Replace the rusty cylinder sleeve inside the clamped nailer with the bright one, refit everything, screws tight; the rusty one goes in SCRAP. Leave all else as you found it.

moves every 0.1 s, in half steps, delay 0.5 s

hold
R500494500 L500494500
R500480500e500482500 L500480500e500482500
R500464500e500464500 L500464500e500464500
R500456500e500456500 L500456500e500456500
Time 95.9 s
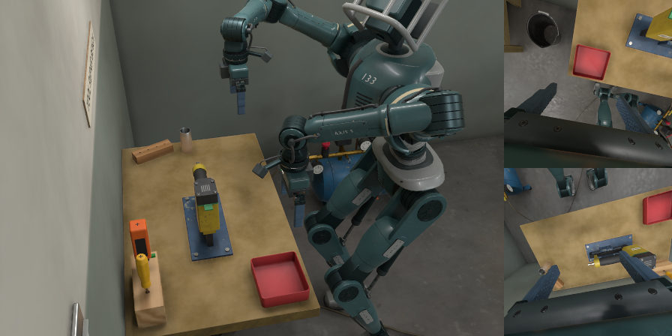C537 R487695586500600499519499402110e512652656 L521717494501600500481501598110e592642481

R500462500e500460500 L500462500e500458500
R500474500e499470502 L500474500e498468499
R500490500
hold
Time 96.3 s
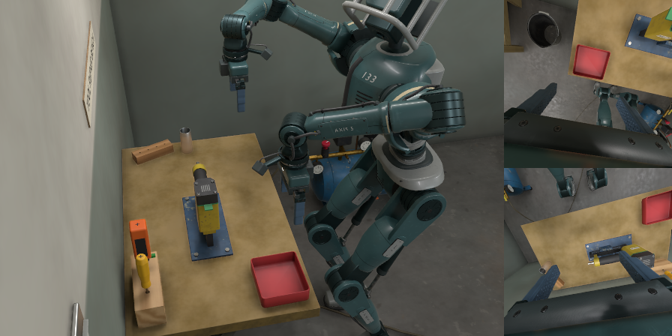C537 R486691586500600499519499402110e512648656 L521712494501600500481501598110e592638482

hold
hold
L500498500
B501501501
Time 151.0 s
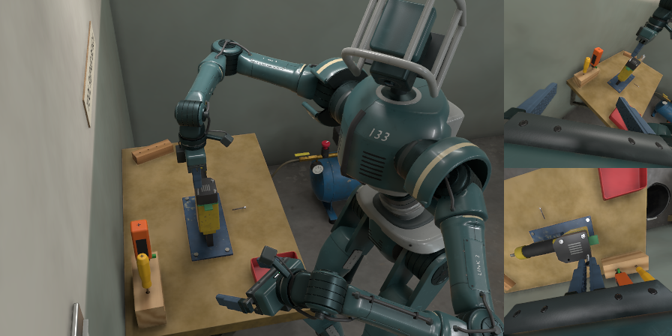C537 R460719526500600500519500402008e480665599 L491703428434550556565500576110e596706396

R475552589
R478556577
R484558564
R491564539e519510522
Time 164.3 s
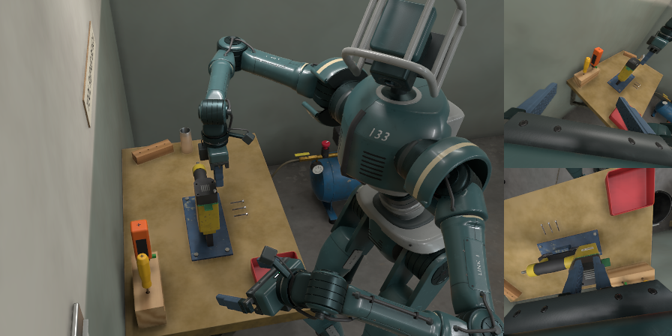C537 R472725529501600500519500402020e481668603 L490703428434550556565500576110e596706396

hold
R500500500500500500480
hold
hold
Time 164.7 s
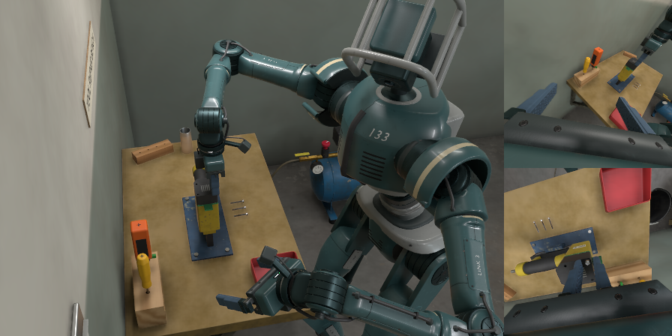C537 R471729527500600500519500402020e480669602 L491703428434550556565500576110e596706396

hold
hold
hold
R500496500
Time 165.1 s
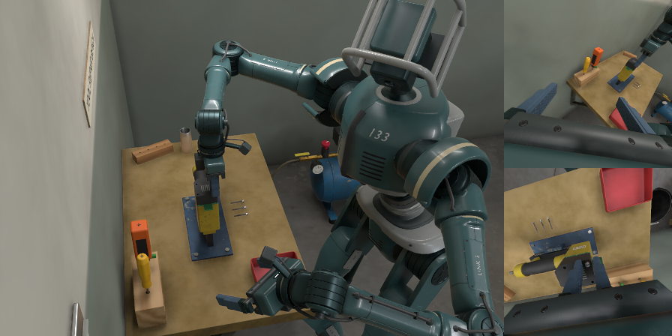C537 R471729527500600500519500402011e480669602 L491703428434550556565500576110e596706396

R500488500
R500472500
R500456500
R497444503
R493444509
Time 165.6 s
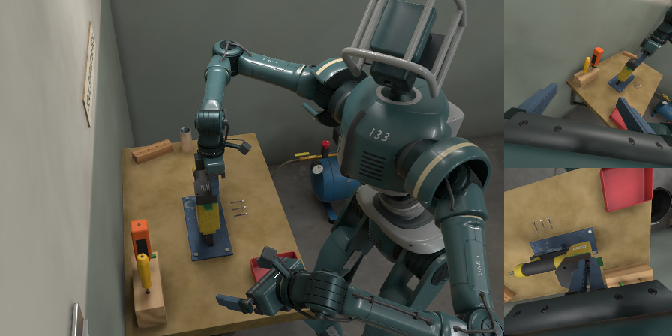C537 R471729527500600500519500402008e480669602 L491703428434550556565500576110e596706396

R484462529
R471482550
R457498571
R450512583
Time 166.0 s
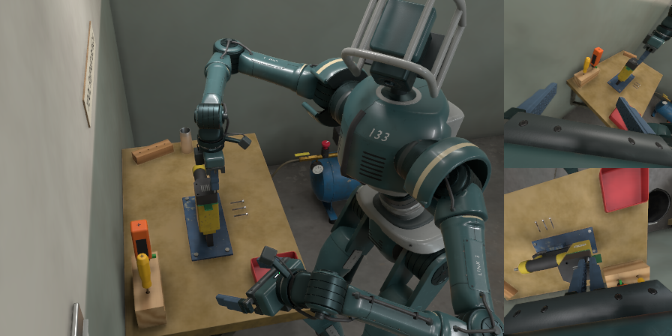C537 R471722527500600500519500402008e481666602 L491703428434550556565500576110e596706396

R449532585e534516555
R451548580
R455554572
R461558564
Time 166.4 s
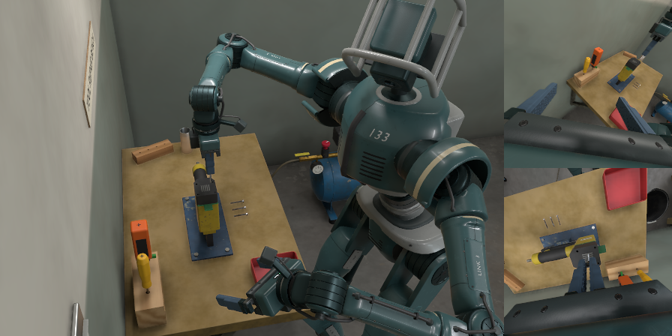C537 R467715535500600499519499402008e485667610 L491703428434550556565500576110e596706396

R475564545
R490568522
R508560508
R522546504
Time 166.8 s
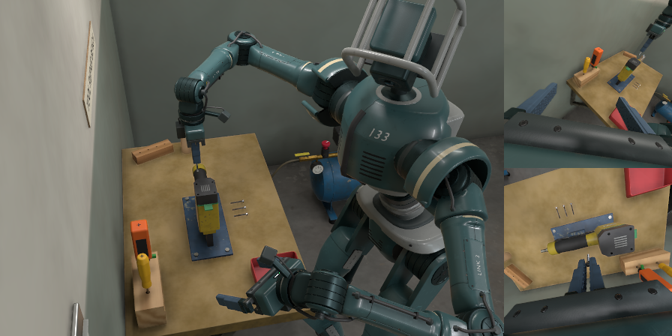C537 R456723553500600499519499402008e492671620 L491703428434550556565500576110e596706396

R533530507
R541518509
R551510510
R556506509
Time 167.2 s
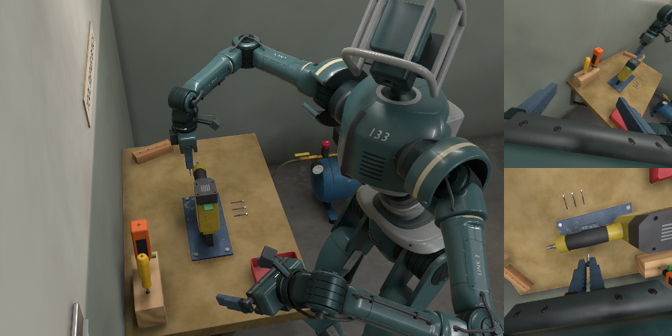C537 R451737562500600500519500402008e494675623 L491703428434550556565500576110e596706396

R557506510
R555504511
R555504511
R553502513
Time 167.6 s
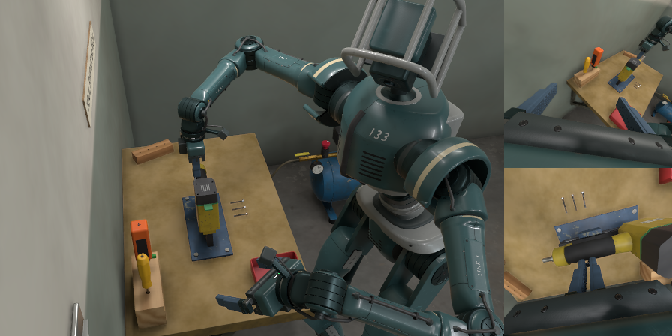C537 R458743563498600499519500402008e498677628 L490703428434550556565500576110e596706396

R536492514
R520488518
R514512525
R514544531
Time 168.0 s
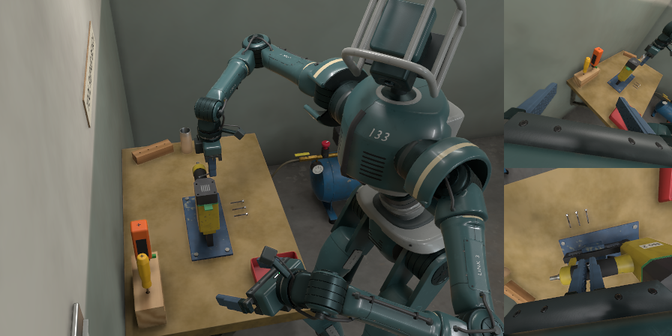C537 R470743565499600500519500402008e504678632 L491703428434550556565500576110e596706396

R520570539
R524584546
R525590551
R523590550
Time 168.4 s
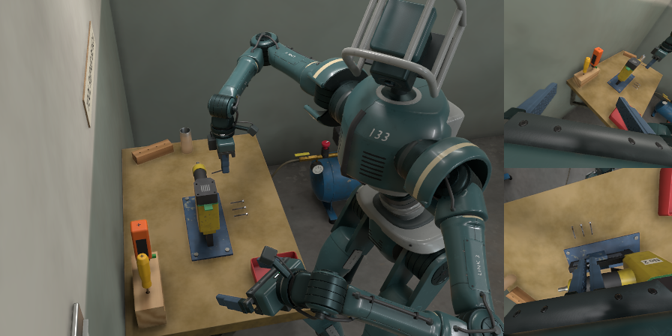C537 R477743569500600500519500402007e510678637 L491703428434550556565500576110e596706396

R524588548
R523582544
R515570529
R507556512
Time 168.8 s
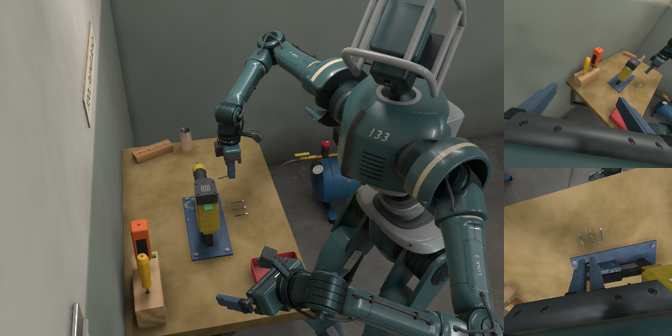C537 R482759578500600500519500402007e517679640 L491703428434550556565500576110e596706396

R501538502
R500522500
R500510500
hold
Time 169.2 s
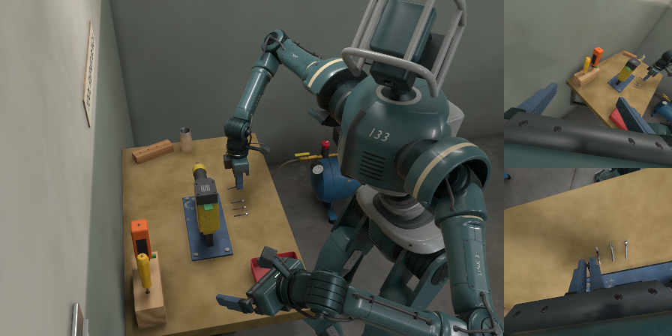C537 R487778588500600500519500402007e517680641 L491703428434550556565500576110e596706396

hold
hold
R498500501501500498513
hold
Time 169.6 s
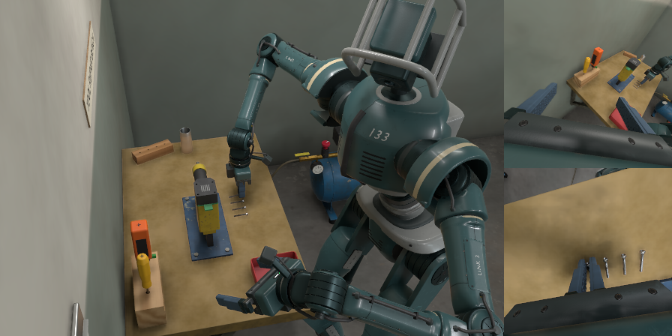C537 R487785589499600500519500402008e514681639 L491703428434550556565500576110e596706396

R498500499
hold
hold
R500498500
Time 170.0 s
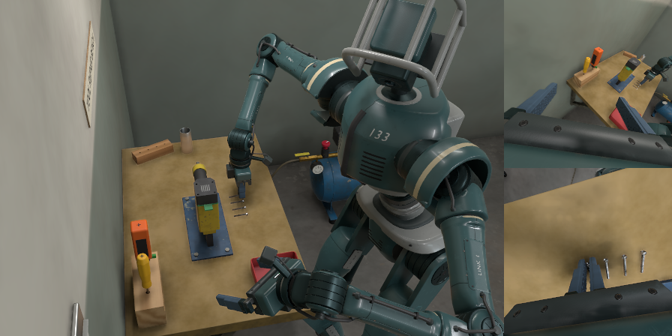C537 R487785589500600500519500402008e514681639 L491703428434550556565500576110e596706396

hold
hold
R500490500
R499476498
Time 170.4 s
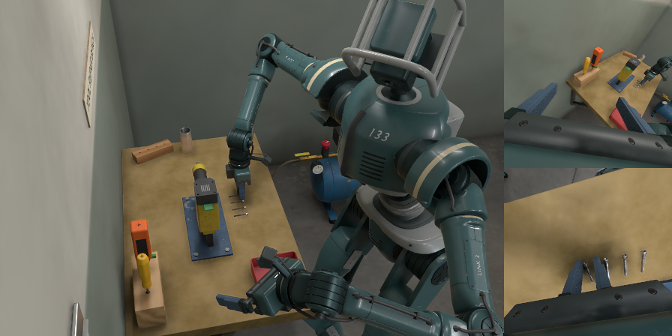C537 R487785589500600500519500402020e514681639 L491703428434550556565500576110e596706396

R494454484
R488438470
R483426458
R481420451500500500540
R480418447500500500540
R478418446500500500540
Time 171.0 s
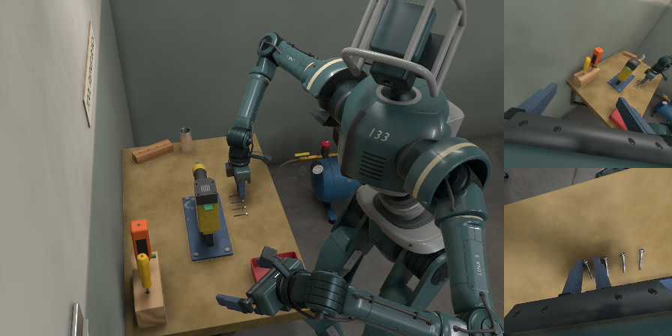C537 R487781588500600500519500402020e516680640 L490703428434550556565500576110e596706396

R478418446500500500540
R478418446500500500540
R478418446500500500540e455484469 Le500500500
R476420445500500500533
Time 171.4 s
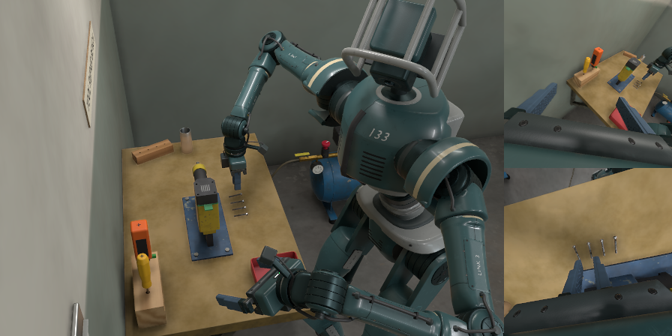C537 R483764578500600500519500402028e514680639 L491703428434550556565500576110e596706396

R473420441
R475428435
R469446425
R465464417
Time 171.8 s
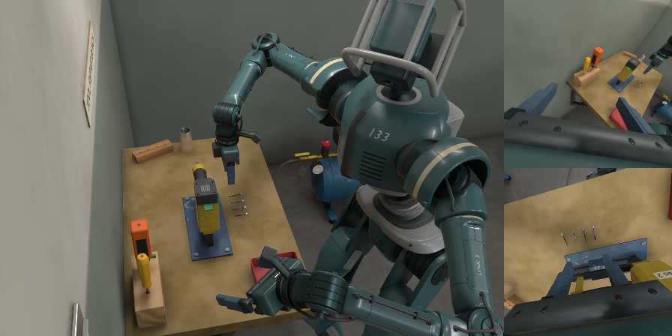C537 R478746566500600500519500402064e506678634 L491703428434550556565500576110e596706396

R467480418
R471492425
R480498447
R486498467
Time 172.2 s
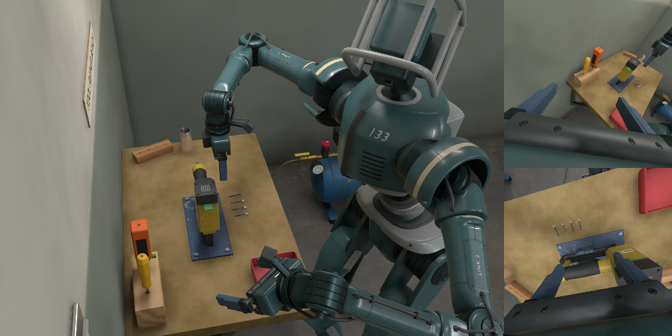C537 R472730553500600500519500402092e493673622 L491703428434550556565500576110e596706396

R494500486
hold
hold
hold
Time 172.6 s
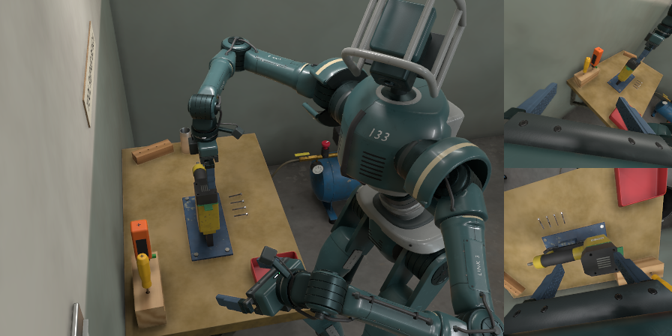C537 R466726536500600500519500402092e483671608 L490703428434550556565500576110e596706396

hold
hold
hold
R500510500500500500496
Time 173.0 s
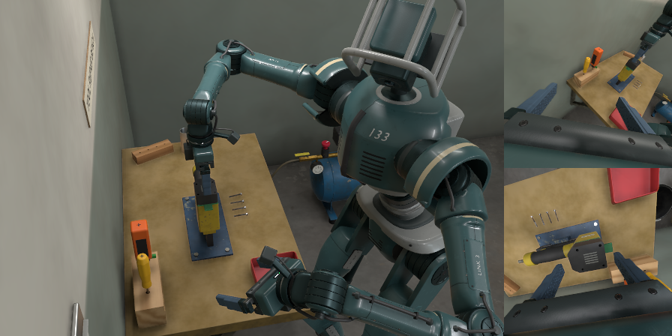C537 R464726533500600500519500402092e482671606 L491703428434550556565500576110e596706396

R500522500
R499536502
R499542502e499508498
R499538502
R500528500
R500516500500502500500
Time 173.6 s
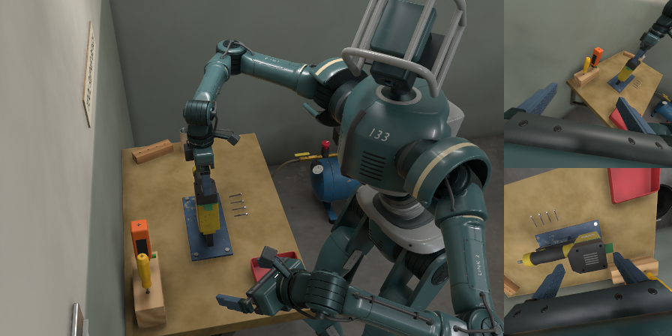C537 R464728533500600500519500402088e482672606 L491703428434550556565500576110e596706396

R500504500
hold
R500498500500500500460
R500498500500500500460
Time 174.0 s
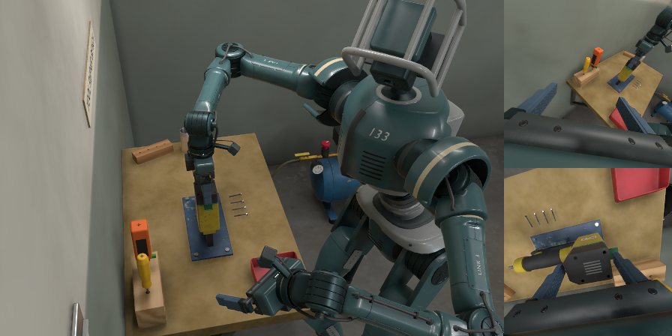C537 R464736534500600500519500402088e482674606 L491703428434550556565500576110e596705396

R500500500500500500460
R500500500500500500460
R500500500500500500490
R500500500500500500490
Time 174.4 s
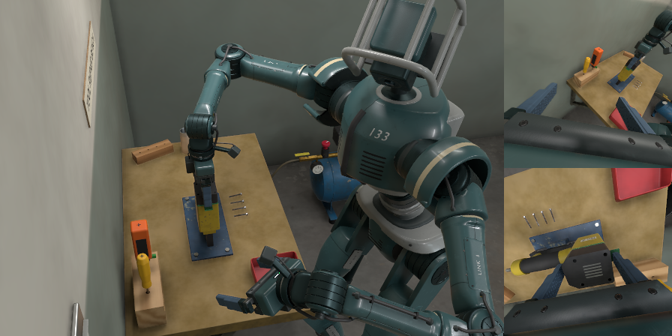C537 R464736534500600500518500402086e482674606 L491703428434550556565500576110e596705396

R500500500500500500490
hold
hold
hold
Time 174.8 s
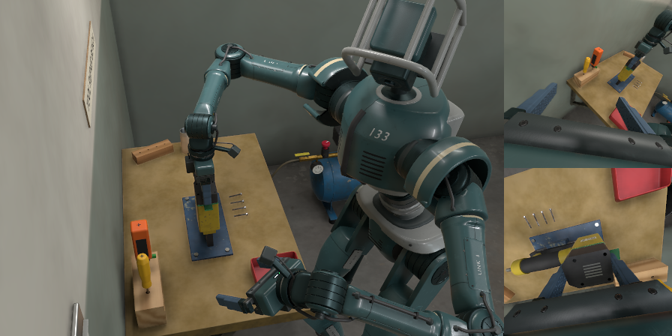C537 R464736534500600500518500402073e482674606 L491703428434550556565500576110e596705396

hold
R500488500
R500472500
R498450501
R492436500
R475448501
R456472502
R432496506
R415516507
R419546506e488512476
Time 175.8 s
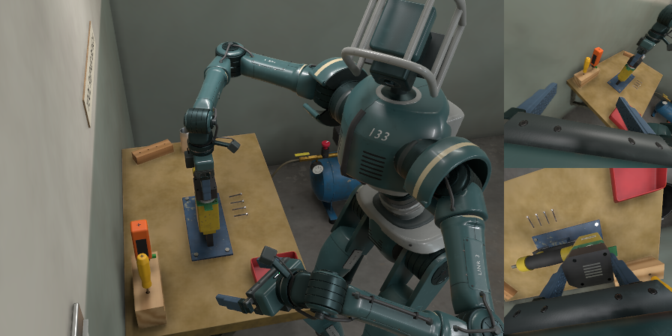C537 R464729534500600500518500402073e482671606 L490703428434550556565500576110e596705396

R430572505499498502500e488520476
R436588505
R441592504
R443594505
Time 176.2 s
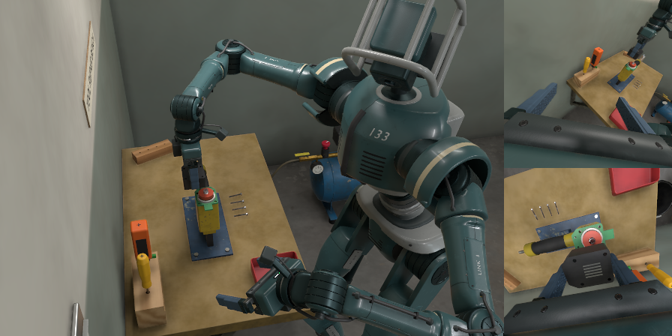C537 R452724535500600500518500402073e481671603 L491703428434550556565500576110e596705396

R445594505
R451598503
R460602501
R475602501
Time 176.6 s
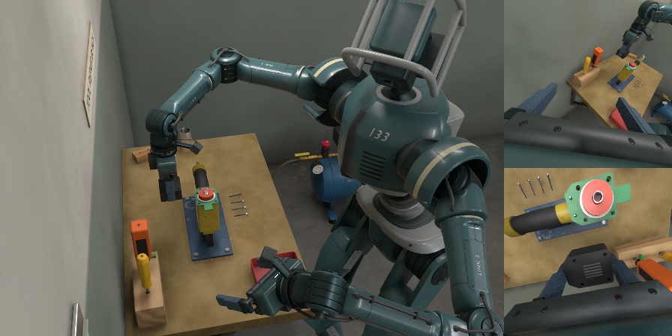C537 R437740536500600500519500402073e478677597 L491703428434550556565500576110e596705396

R485596502
R494578500
R500558500
R502538499
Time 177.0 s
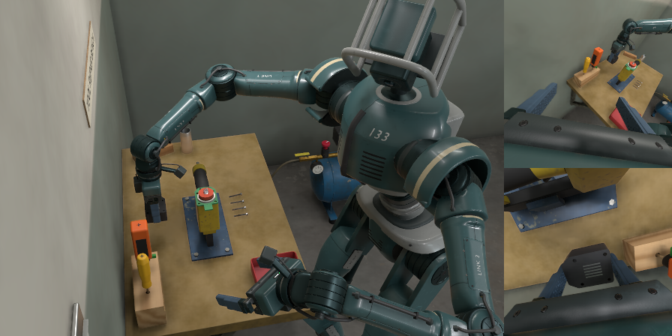C537 R426761537500600500519500402073e476687587 L490703428434550556565500576110e596705396

R500522500
R500510500
hold
hold
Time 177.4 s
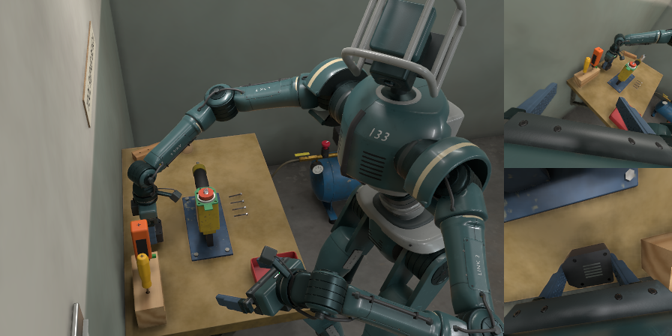C537 R422779537500600500519500402073e476696581 L490703428434550556565500576110e596705396

R500504500500500500517
hold
hold
hold
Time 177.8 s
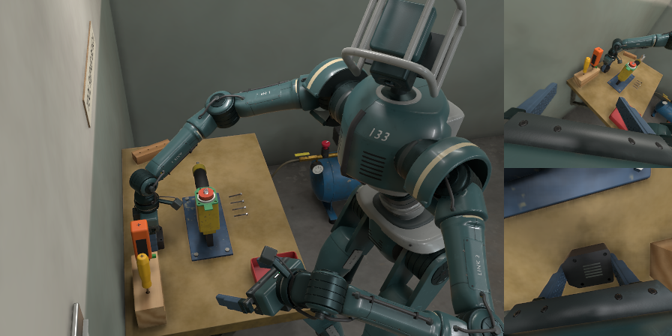C537 R422783537500600500519500402073e477698579 L491703428434550556565500576110e596705396

hold
hold
R500488500
R500474500
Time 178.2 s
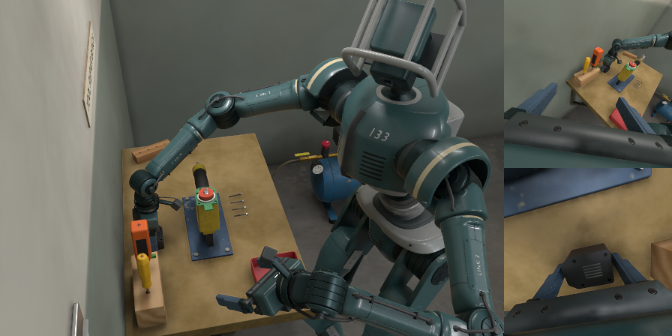C537 R422784537500600500519500402090e477698579 L490703428434550556565500576110e596706396

R500452500
R502434499
R509420498e496450530
R519412497
R536410498
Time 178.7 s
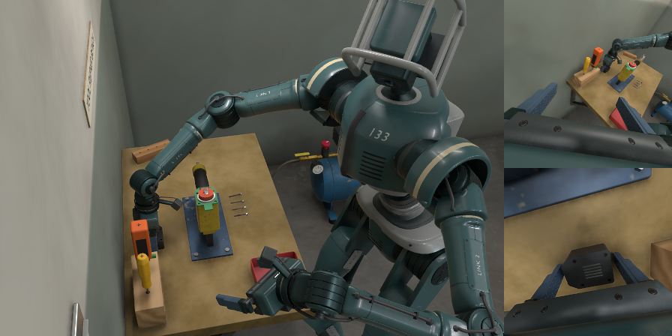C537 R423782537500600500519500402090e476697581 L490703428434550556565500576110e596705396

R552414494501500498470
R562418493
R569422490
R571422491
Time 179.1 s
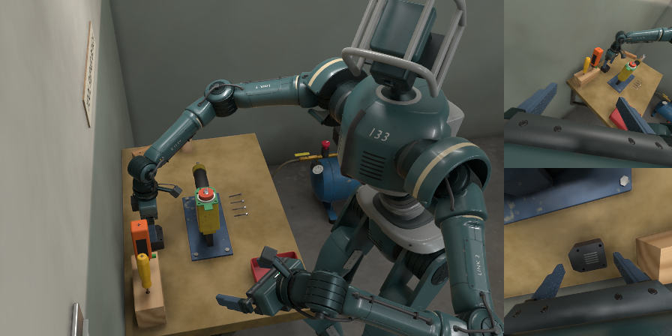C537 R424767537499600500519500402090e476687587 L490703428434550556565500576110e596705396

R571424491
R571426491
R571432491
R569454490
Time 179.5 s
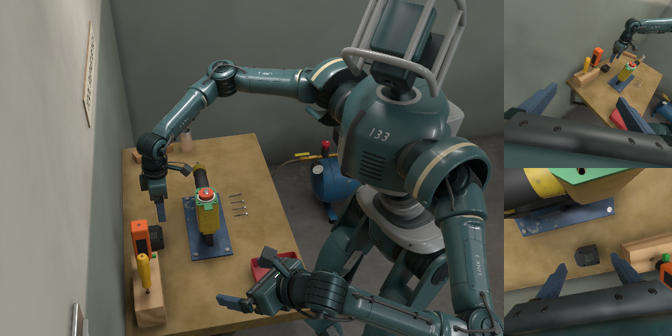C537 R436748535499600500519500402072e478678597 L490703428434550556565500576110e596706396

R565480489e506486510
R550500493
R530506496
R515506498
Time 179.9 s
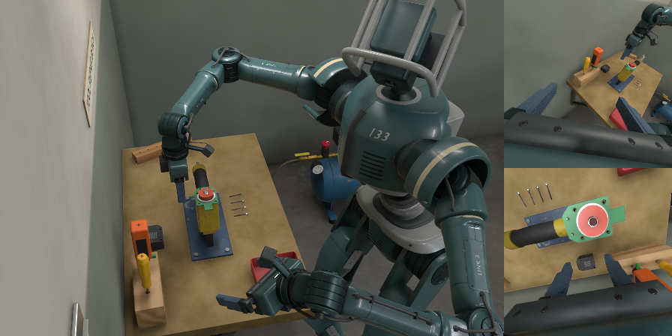C537 R451732534499600500519500402060e481672603 L491703428434550556565500576110e596706396

hold
hold
hold
hold
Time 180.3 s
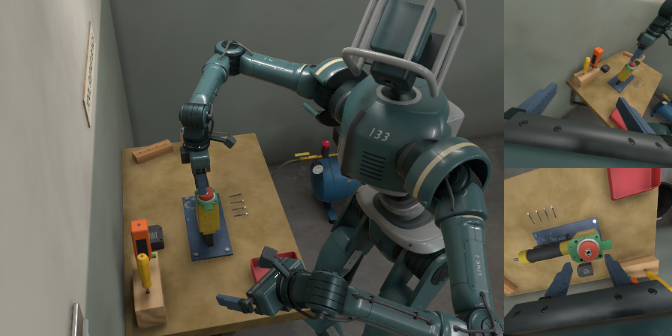C537 R464728532500600500519500402060e482671605 L491703428434550556565500576110e596706396

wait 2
R500514500500500500494
R500528500
R500532500
R500530500
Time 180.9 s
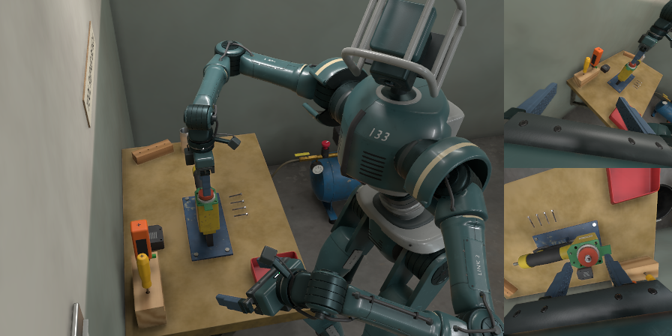C537 R465728532500600500519500402060e481671605 L491703428434550556565500576110e596705396

R500518500
R500506500
hold
R500500500500500500460
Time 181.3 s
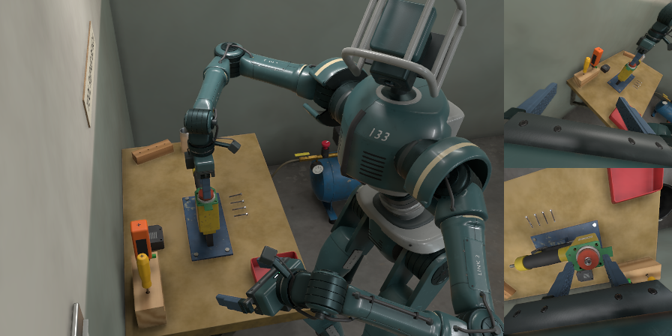C537 R465733532500600500519500402054e481673604 L490703428434550556565500576110e596705396

R500500500500500500460
R500500500500500500460
R500500500500500500460
R500500500500500500490
R500500500500500500490
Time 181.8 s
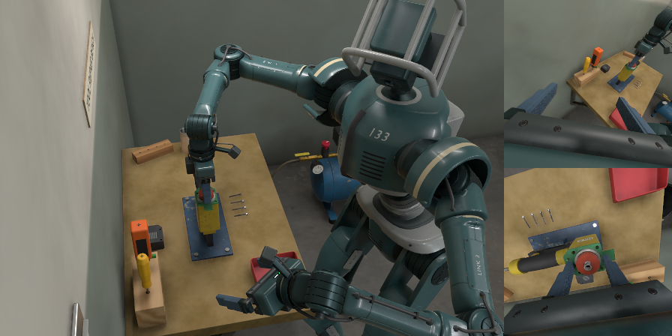C537 R465736532500600500519500402053e481674604 L491703428434550556565500576110e596705396

R500500500500500500490
hold
hold
hold
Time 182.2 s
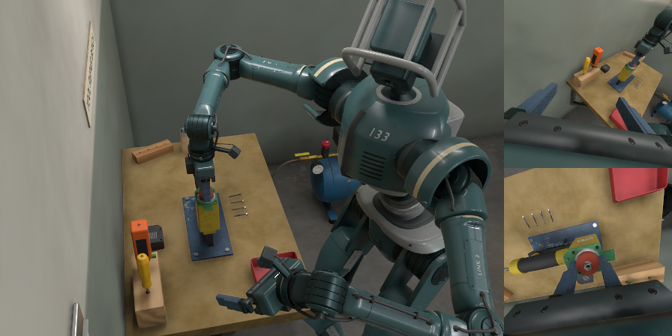C537 R465736532500600500519500402039e481674604 L491703428434550556565500576110e596705396

hold
R500486500
R504474501
R519470505
R539476511
R562492517
R573514521
R565546518e511514522
R548576514e505520512
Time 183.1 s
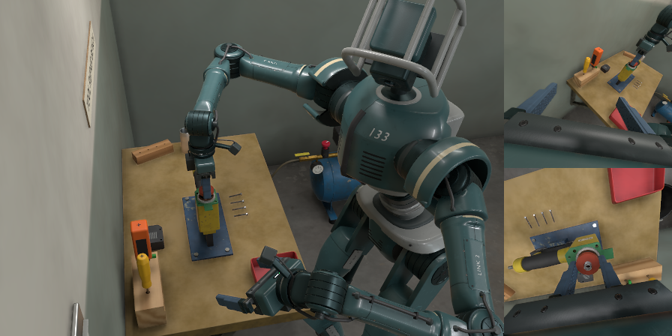C537 R466731532500600500519500402039e482672605 L490703428434550556565500576110e596705396

R537594510
R533604509
R531606509
R531606509
